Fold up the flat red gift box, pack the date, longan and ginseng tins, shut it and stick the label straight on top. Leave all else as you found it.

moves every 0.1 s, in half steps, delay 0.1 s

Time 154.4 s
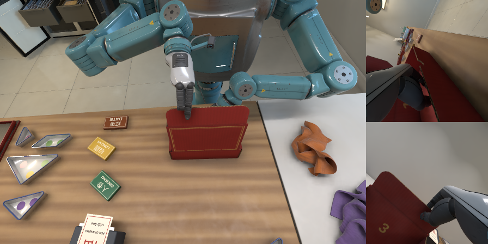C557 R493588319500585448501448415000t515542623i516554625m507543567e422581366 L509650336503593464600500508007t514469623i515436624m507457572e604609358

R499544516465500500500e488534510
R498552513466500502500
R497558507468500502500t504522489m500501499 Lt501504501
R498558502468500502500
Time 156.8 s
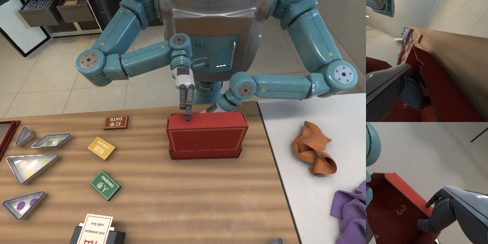C557 R493606328501570429501429430021t515525624i515579624m507543573e420596370 L509650336503593464600500508007t514469623i515436624m507457573e604609358

R497540464i501489500
R499530462i501491500
R499524462i501494501
R499518462
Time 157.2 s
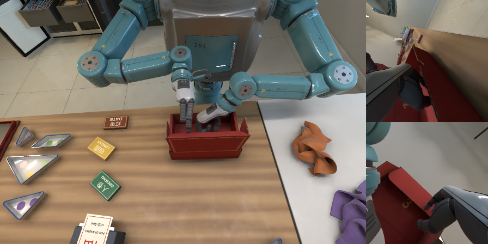C557 R493614322501571429501429429016t515524624i515568624m507543574e419599371 L509650336503593464600500508007t514469623i515436624m507457573e604609358

R498512468504498499500e496492499
R498506498514490501500i500501500e483480505 Le502500500
R497504531527482503500
R495500550533478504500i500503501
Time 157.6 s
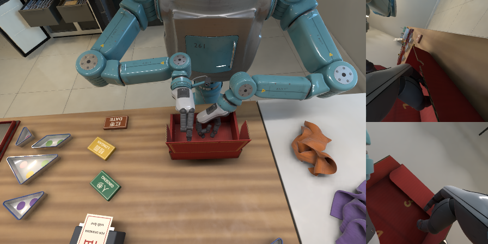C557 R493615318502574432504432426015t515524624i516565625m507543574e417597372 L509650336503593464600500508007t514469623i515436624m507457573e604608357

R493502550533478504500i500504501
R487502541532476506500i499505501
R482504534528472509500 L509518503
R477502529526470511500e452456537 L509480504
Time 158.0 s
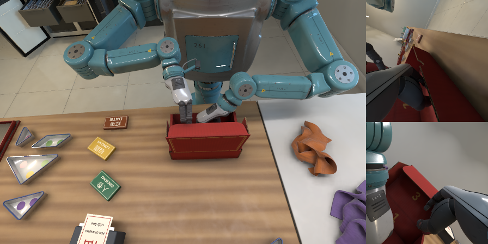C557 R492616329509587452519451415017t515524624i516569626m507543574e409591376 L509650336503593464600500508007t514469623i515436624m507457573e604608357

R474502527527470513500i500500499e456456538 L508436511
R474500527525472512500e462460539 L509398517500500500500t500502501i500499501m500500502
R475502529525472512500 L516394523502500502500
R480504522520476511500 L528424517505496503500
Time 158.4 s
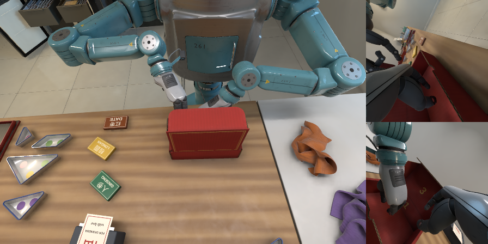C557 R486617337509596473544472414017t515524624i515570625m507543574e398581386 L511635339504594466600499508013t515473624i515433625m507457574e605599355

R490504510511486504500 L521466506
R498502502
hold
R498500500 L500500500
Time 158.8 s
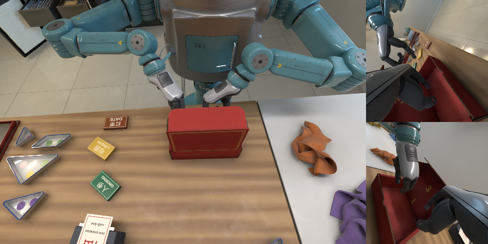C557 R484617340508598480552479417017t515524624i515570625m507543574e396580388 L515628340503594467599500510014t515474625i515433626m507457574e608596355

R482500515511486506500 L525488502502494502500
R459500534527466515500 L556472504507488505500
R435498536527464515500 L576462506510484508500
R417498525520474509500 L583462507510482508500
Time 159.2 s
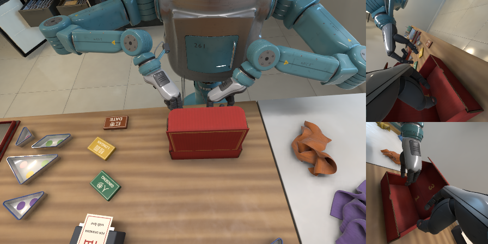C557 R479617343504599490562490422017t515524624i515570625m507543574e394577392 L520625341503595470599501514014t515473625i515433626m507457574e613595357

R401502512511486504500 L588464504512480508500
R393502503 L596466501514478508500
R421502500502498502500 L604468499516476509500
R465500500 L606470499516476509500
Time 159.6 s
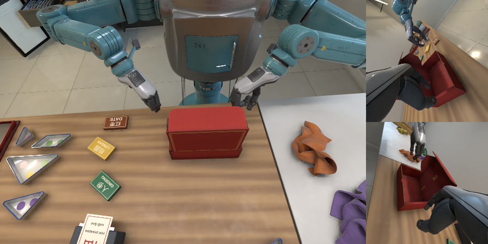C557 R457617347501600499571499430017t515524624i515570625m507543574e385577412 L542616342500598479595507531014t515473625i515433626m507457574e635588375

L608470499516478509500
L608468499516478507500
L606468499514476508500
L604470499514476510500
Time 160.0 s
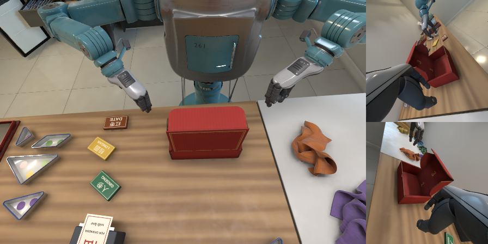C557 R455617347500600500572500430017t515524624i515570625m507543574e385577412 L562610342496599488589509545014t515473625i515433626m507457574e646582391

L575478501511484506500
L533490500
L504500499502498500500
hold
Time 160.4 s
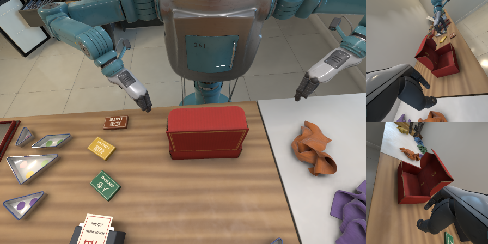C557 R455617347500600500572500430017t515524624i515570625m507543574e385577412 L577605343492600495582509556014t515473625i515433626m507457574e651577406

R500500500
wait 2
R500500502 L500500502
R500500502
L500500502
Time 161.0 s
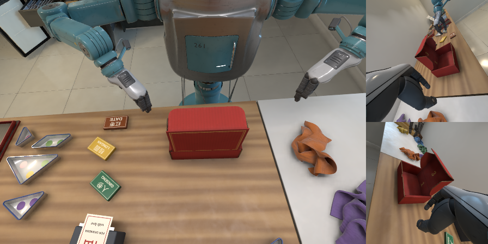C557 R455617347500600500572500430017t515524624i515570625m507543574e385577412 L577606343493600495582509556014t515473625i515433626m507457574e651577406

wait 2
Ri500501501
Rt500494502i500507502m499500507
Rt500483502i500519502m498506525
Rt501475501i502525500m497531545
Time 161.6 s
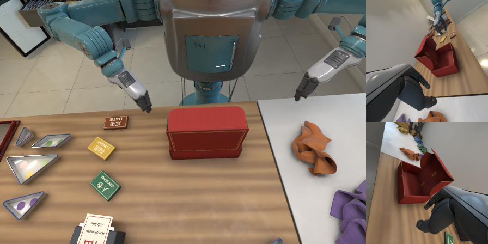C557 R455617347500600500572500430022t515521625i515574627m506543578e385577412 L577606343493600495582509556014t515473625i515433626m507457574e651577406

Rt501473498i504525498m496555543
Rt500478497i506519497m498551526
Rm501535508
Rm502517500
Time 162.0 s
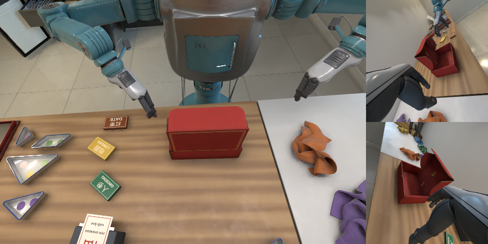C557 R455617347500600500572500430092t515491624i520603625m503594625e385577412 L577606343493600495582509556014t515473625i515433626m507457574e651577406

hold
hold
R461508507500524500500t500503501i500497501m500496500
R421518514500548500500t500504501i500495501
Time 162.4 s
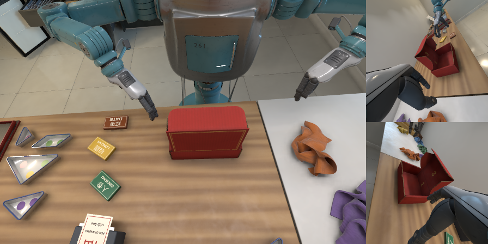C557 R455617347500600500571500429096t515488623i521606624m504606625e385577412 L577606343493600495582509556014t515473625i515433626m507457574e651577406

R402520520500558500500t500504501m500495500
R404520518500558500500t500505501i500495500m500496500
R405520515500558502500t500505501i500498500m500499500
R408524517500556502500t500511502i500494501m500497500
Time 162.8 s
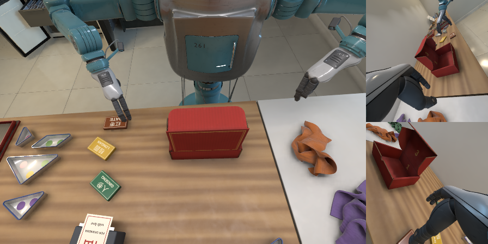C557 R434621351500600500535500406090t515493624i521599625m504599625e382578429 L577606343493600495582509556014t515473625i515433626m507457574e651577406

R421538514500548500500t500501500i500499500m500499500
R443554510500536500500t500505501i500495501m500497500
R470568505500518502500t500496499i500502499m499500500
R490570502500506502500m499500500
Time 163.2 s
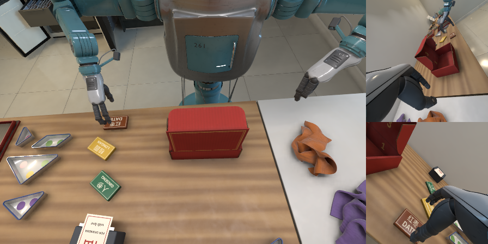C557 R419630354500600500504500400082t515499625i521595626m504597625e382577441 L577606343493600495582509556014t515473625i515433626m507457574e651577406

R498546500m500501500
hold
hold
hold
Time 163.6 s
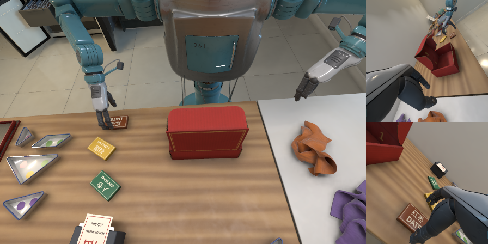C557 R419638354500600500503500400087t515495625i521598625m504598625e382578440 L577606343493600495582509556014t515473625i515433626m507457574e651577406

R502500500
R500504500t500502500i500496500m500497500
R498518502t500504500i500493500m500495500
R496534503m500495500
R498542502t500504500i500493500m500495500
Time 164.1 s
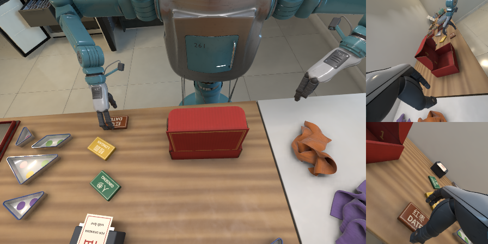C557 R419641354500600500503500400080t515498625i521593625m504595625e382578440 L577606343493600495582509556014t515473625i515433626m507457574e651577406

R500542500t500504499i500493500m500495500
R500532500i500493500m500495500
R500520500t500504500i500493500m500495500
R500510500t500506500i500494500m500495500
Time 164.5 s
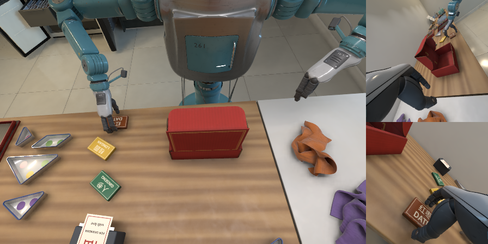C557 R419648354500600500503500400069t515503624i521585625m504589625e382579439 L577606343493600495582509556014t515473625i515433626m507457574e651577406

Rt500507500i500494500m500495500
Ri500495500m500495500
Rt500505500i500495500m500495500
Rt500501500i500501500m500495500
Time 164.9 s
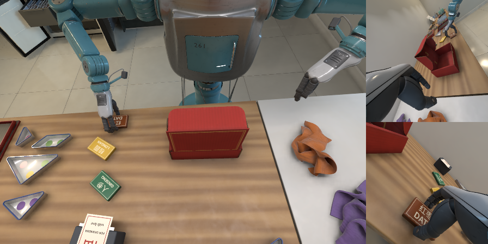C557 R419649354500600500503500400057t515509624i521579625m504582625e382579438 L577606343493600495582509556014t515473625i515433626m507457574e651577406

Rm500495500
Rm500495500
Rt500505500i500497500m500499500
Rt501516499i500491499m500497499
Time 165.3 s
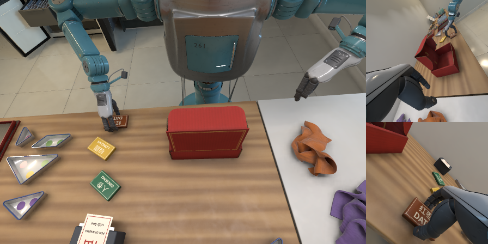C557 R419649354500600500503500400056t515508624i521580625m504579625e382579438 L577606343493600495582509556014t515473625i515433626m507457574e651577406

R500498500t502526497i500485498m500494498
R500488500t502528496i499483498m500491498
R500474500t502528495i499482497m500489498
R500452500
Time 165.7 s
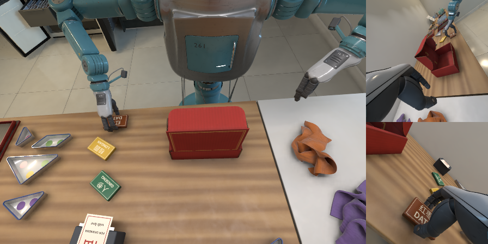C557 R419648354500600500503500400052t515512624i521579625m504579625e382579438 L577606343493600495582509556014t515473625i515433626m507457574e651577406

R500432500i500482497
R500416500t501527495e501496516
R500414500e500498512
R500444500e499500506
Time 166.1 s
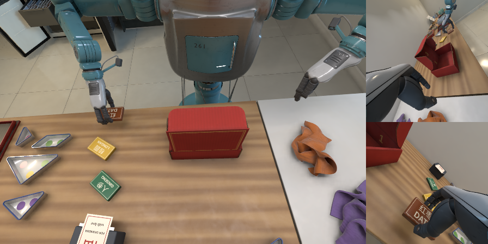C557 R419633354500600500503500400052t515512624i521578625m504579625e382578441 L577606343493600495582509556014t515473625i515433626m507457574e651577406

hold
hold
hold
R548494493500472500500
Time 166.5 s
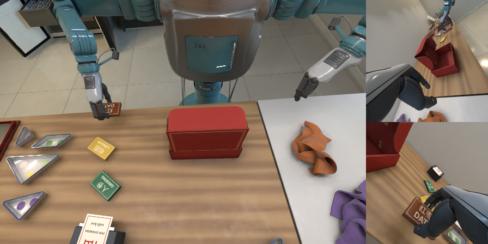C557 R419628354500600500503500400052t515512624i521578625m504579625e382578442 L577606343493600495582509556014t515473625i515433626m507457574e651577406

R596486489500442500500
R615484485500430500500
R613486486500432500500
R618486487500436498500e509498403
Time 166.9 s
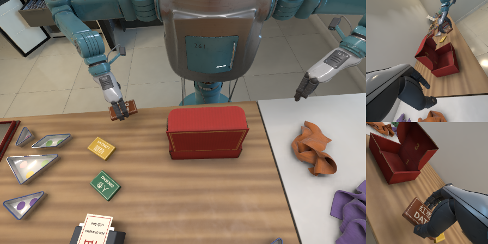C557 R437625352499600500542500409052t515512624i521578625m504579625e382578432 L577606343493600495582509556014t515473625i515433626m507457574e651577406

R622488490500444498500
R623492494500462500500
R624500498502480500500
R624502500
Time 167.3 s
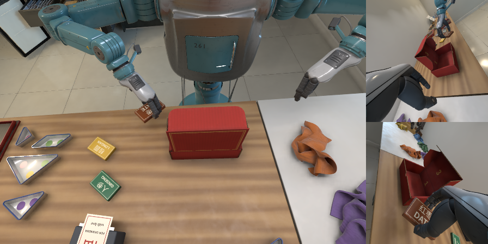C557 R466624350499600500571501430052t515512624i521578625m504579625e387579404 L577606343493600495582509556014t515473625i515433626m507457574e651577406

R624504500500502498500e561500387
R618506489498522498500e582498383
R607508474498542500500e599502384
R585508462500558498500e602506402
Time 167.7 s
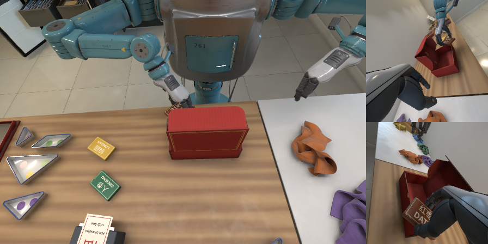C557 R488625348499600500564501423052t515512624i521578625m504579625e399578385 L577606343493600495582509556014t515473625i515433626m507457574e651577406

R563510456500566498500e599506421
R551512454500570498500e600506435
R545518455498568500500
R532542462498552500500
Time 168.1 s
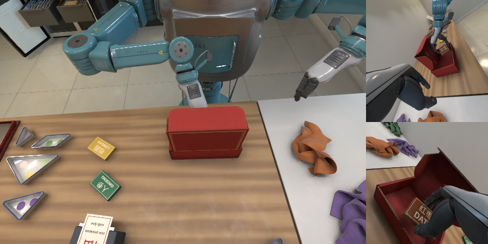C557 R502627339500600501521501402052t515512624i521578625m504579625e420580367 L577605343493600495582509556014t515473625i515433626m507457574e651577406

R519570470500532500500
R507582481500514500500
R502578489e507540503
R499560496e501528504
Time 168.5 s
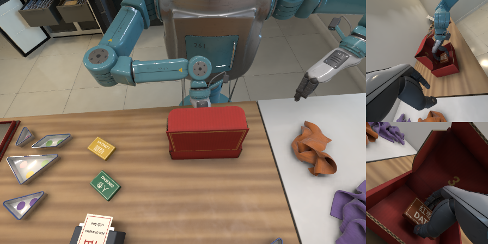C557 R506642333499600500501500400052t515512624i521578625m504579625e432588363 L577606343493600495582509556014t515473625i515433626m507457574e651577406

R498540498e499520504
R498520498e498510502
R500506500
hold
